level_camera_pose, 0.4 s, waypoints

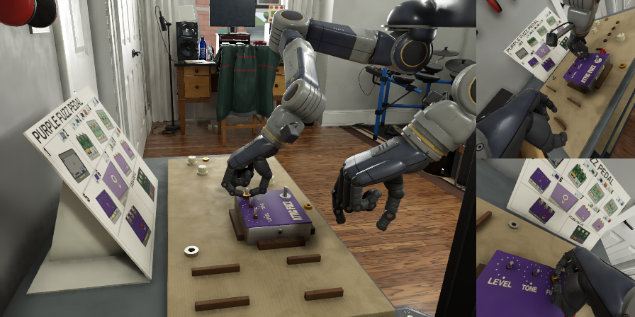R 21 349 717, 2 100 0, -99 2 12, 3, tips 12 33 107, 19 59 108, 7 44 67, -10 40 59, -21 40 54. L 190 274 495, -2 100 1, 97 2 -25, 28, tips 15 -17 124, 15 -76 125, 6 -43 74, -10 -40 66, -21 -39 59. Base. Camera 405, 0 34 94, 100 -1 0
R505587429502600500401502512003t500500500i500500500m500500500r500500500l500500500 L547568374498600501597502475028t500500500i500500500m500500500r500500500l500500500 B500500500

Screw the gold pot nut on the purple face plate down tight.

R505588429502600500403502522000t510526482i505477483m500500496r500501497l500501497 L547568374498600501597502475027t500499500
